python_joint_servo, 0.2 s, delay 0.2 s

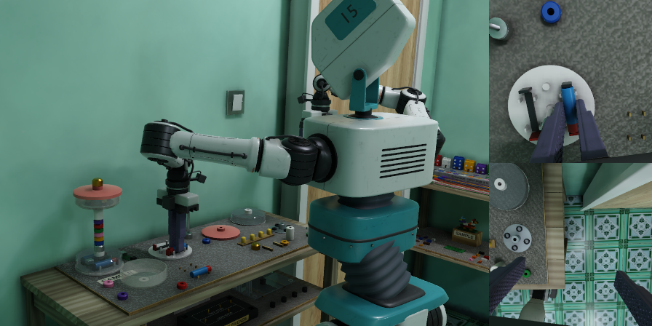R joints 112 46 -97 89 -75 99 -136, 490 -260 246, 0 0 -100, 0 -100 0, 128. L joints 102 54 -120 98 -86 70 145, 469 311 37, 0 0 -100, -97 -24 0, 16. Torso joints 362. Base. Camera -855 1059 621, 78 -58 -21, -59 -81 3
right.servo_j([1.956, 0.804, -1.687, 1.561, -1.305, 1.733, -2.377])
right.gripper.move(0.128)
left.servo_j([1.783, 0.944, -2.086, 1.713, -1.493, 1.215, 2.535])
left.gripper.move(0.016)
torso.move(0.362)
base.move(0.000, 0.000, 0.000)

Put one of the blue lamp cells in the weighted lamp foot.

right.servo_j([1.956, 0.802, -1.687, 1.559, -1.304, 1.734, -2.378])
left.servo_j([1.781, 0.944, -2.086, 1.712, -1.494, 1.214, 2.535])
left.gripper.move(0.031)
